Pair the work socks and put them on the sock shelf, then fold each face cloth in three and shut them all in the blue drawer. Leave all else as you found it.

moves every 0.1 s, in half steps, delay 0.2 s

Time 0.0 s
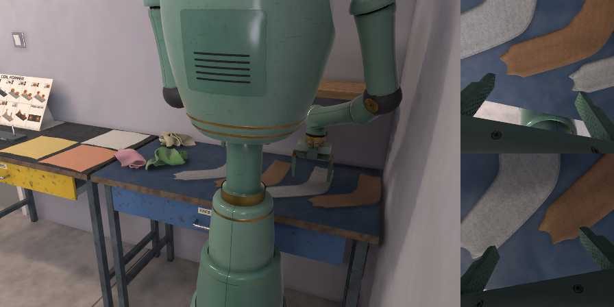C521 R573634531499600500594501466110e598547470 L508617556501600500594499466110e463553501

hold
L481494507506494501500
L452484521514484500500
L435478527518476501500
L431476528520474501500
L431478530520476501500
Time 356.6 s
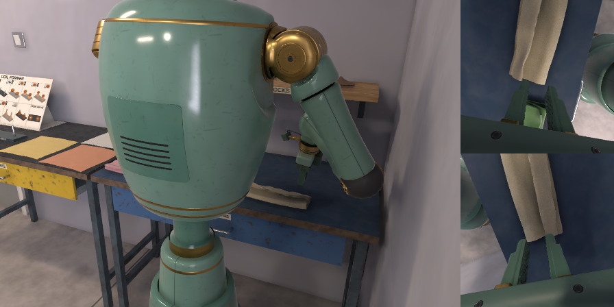C521 R562629512497597524541479589024e576586428 L514630534521597512458520411023e439556554

hold
L500500502
R500500502
hold
hold
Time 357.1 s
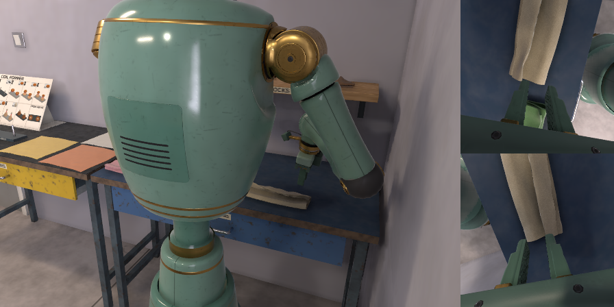C521 R562629512497597524542479589024e576586429 L514630534521597512458520411023e439556554

hold
R503508507489500505540 L505510507491500507540
R508518515479500507540 L512520516482500514540
R509522520475500506540 L515524520480500515540
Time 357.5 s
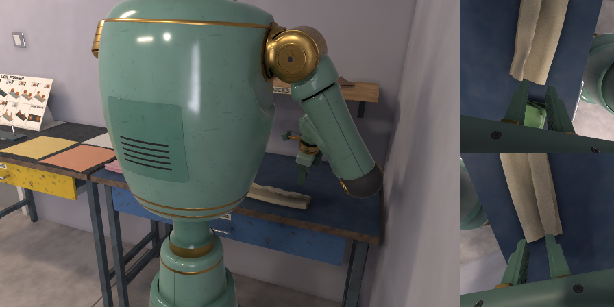C521 R562630513497597524542479589024e576586429 L514630534521597512458520411023e439556554

R508520517475500506517 L515522520480500513540
R506520517475500506500 L516520518480500513540
R506522515475500506500e489498561 L516522518480500513540
R508520515477500507500 L516522518482500514530
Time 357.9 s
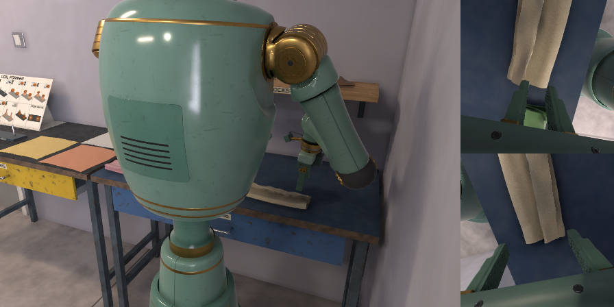C521 R563633516492599509542495591080e576586441 L517634538512599499457505410023e445556552

R506518515477500505500 L516520518482500514500
R501522508485500504500 L509522507487500508500
R500526500493500503500 L502524498493500503500
R499528494496500501500 L499528496498500502500
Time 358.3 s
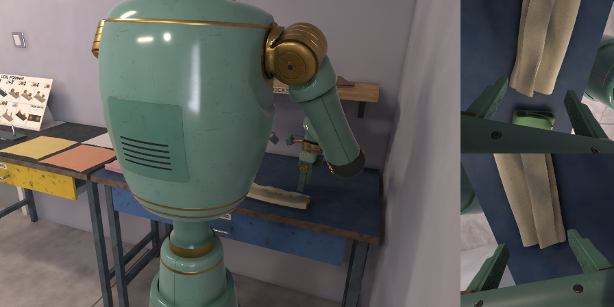C521 R565639520486598488542517589080e574584454 L521640542500598482458484411080e454558548

R499528494 L499528496498500502500
R497524495498500500500 L496524497
R497518495 L497518495
R495510491 L495510491
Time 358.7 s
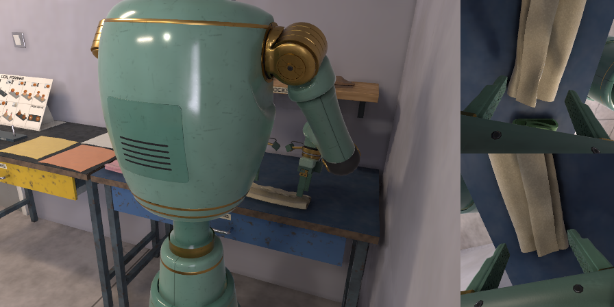C521 R565645519485597483541522588080e572585457 L521646542497597478458479412080e458561544

R494502487 L492502487
R496498485 L492500487
R494498485 L494500487
R494500485 L494498487
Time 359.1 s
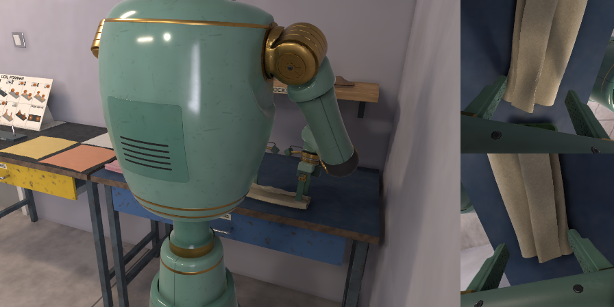C521 R564648518485597483541522588080e572585456 L520649540498597478458479412080e457563543

R494500487 L494498489
L495498493
hold
hold
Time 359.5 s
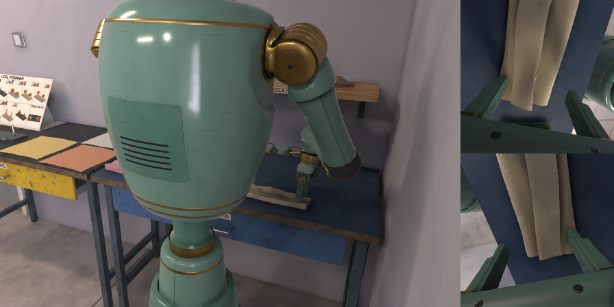C521 R563648515485597483542522588080e572586452 L519649537498598478458479412080e455563544

hold
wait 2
R499496506 L504498503
R501492510502500500500 L507492507
R503486508504500501500 L507484509
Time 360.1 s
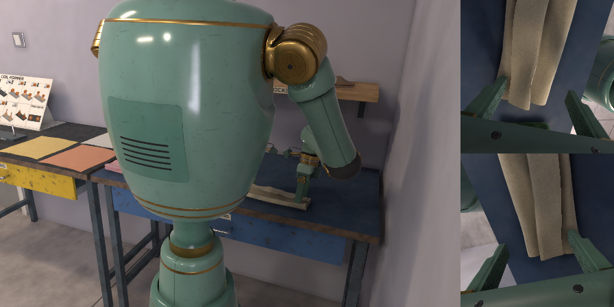C521 R563648515485597483542522588080e572586452 L519649537498597478458479412080e455563544

R505476507504500499500 L503476507502498500500
R503472505505500497500 L499474506504498499500
R503474505505498497495 L499476506505500497495
R507484509505498497500 L503484510506500499500
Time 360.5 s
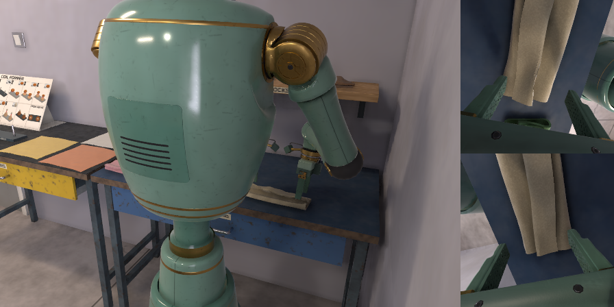C521 R563644517485598486542519589080e573585453 L520645539498598479459480411080e455562545

R510492514505500497495 L506492517508500499495
R512496516505500495500e493502505 L506494517508500499500
R510496516507500495495 L504496517508500499495
R508498513507500495500 L503496519508502499500
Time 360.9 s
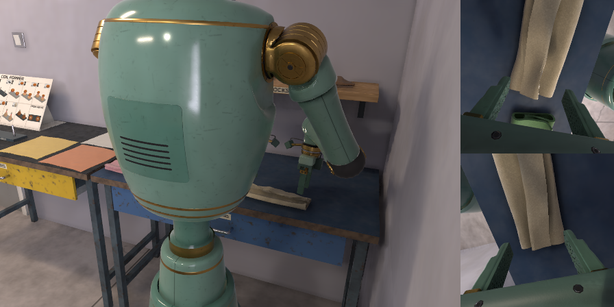C521 R565641519488599489542515590070e574585453 L521642542499599484458485410071e454559547

R510498514507500495495 L503496519508502497495
R512498516507500495500 L504496517508500497500
R510498514507500495495 L504498517508500499495
R507498507 L503498510
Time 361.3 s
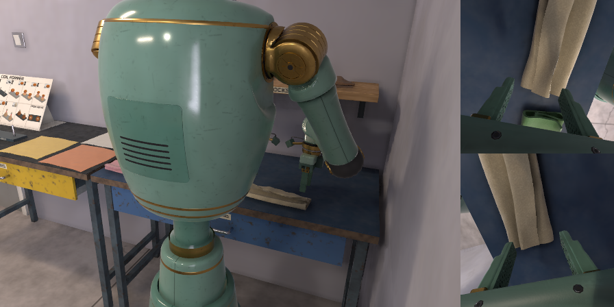C521 R567640522492600494542509590060e574585453 L521641546500600490457491410061e454558547

R502498500500500498495 L500498502502500500495
hold
R498498500500500500495 L500500500500500500495
hold
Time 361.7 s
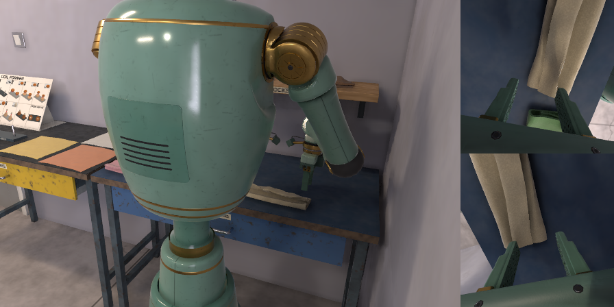C521 R569640524494600496542506591050e574585454 L522641548500600493458494410051e455558548

R500500500500500500495 L500498498500500500495
hold
R500500500500500500495 L498500500500500500495
hold
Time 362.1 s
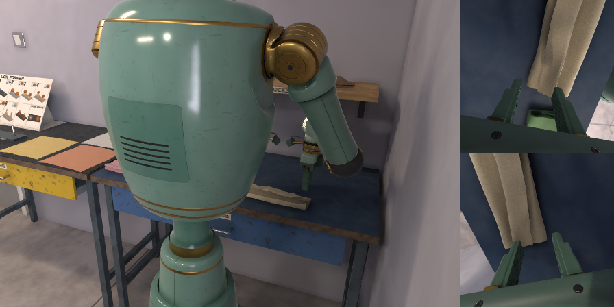C521 R569640524494600496542506591040e574585454 L522641548500600493458494410041e455558547

R500498500500500500495 L500500500500500500495
L500498500
R500498498500500500495 L500498498500500500495
hold
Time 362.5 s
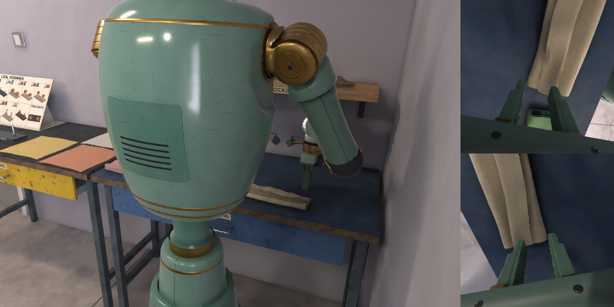C521 R569640524494600496542506591030e574585454 L522641548500600493458494410031e455558547

R498500500500500500495 L500500500500500500495
hold
R500500500500500500495 L498498500500500500495
hold
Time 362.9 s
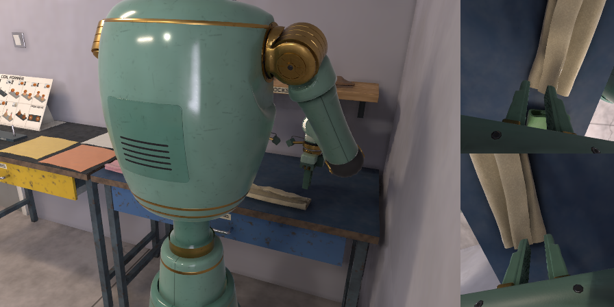C521 R569640524494600496542506591020e574585454 L522641548500600493458494410021e455558547

R500498500502500500495 L500500500500500500495
hold
R500500498500500500497 L500498498500500498497
hold
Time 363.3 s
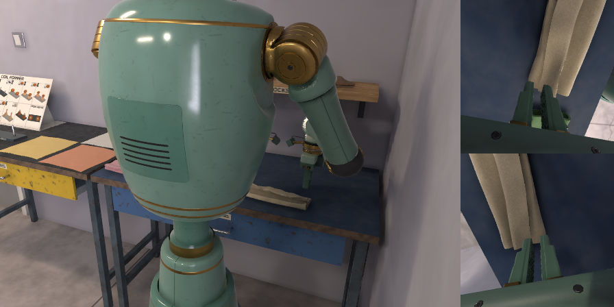C521 R569640524494600496542506591010e574585454 L522641548500600493458494410011e455558547

L500500500500500500500
L500500500
hold
hold
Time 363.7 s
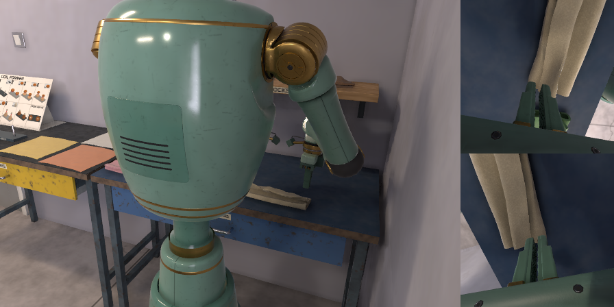C521 R569640524494600496542506591005e574585454 L522641548501600493458494410007e455558548

R498498500500500498505 L498498500500500500503
R498502500500500500505 L498502500500500500503
R498510498498500500497 L500512500498500502497
R499518496496500499500 L500520500497500504497
R498522498496500499500 L502524502497500504505
